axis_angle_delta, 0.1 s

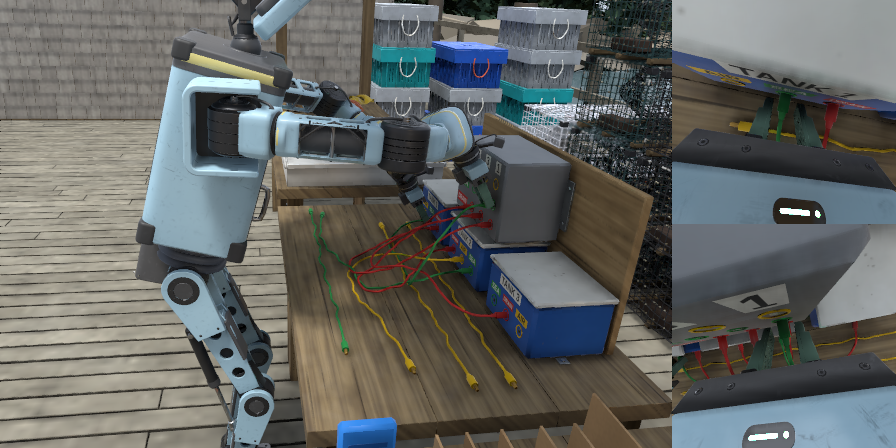R 649 -93 263, 49 -1 -87, 0 -100 1, 30. L 625 311 57, 48 0 -88, 0 -100 0, 30. Base. Camera 72 -1358 738, 14 91 -38, 99 -14 3

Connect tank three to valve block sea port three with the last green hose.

right position: -2.4 -0.5 1.7; rotation: 0.61 -0.79 -0.06 0.1
left position: -2.1 0.3 1.9; rotation: -0.01 -0.53 0.85 0.1
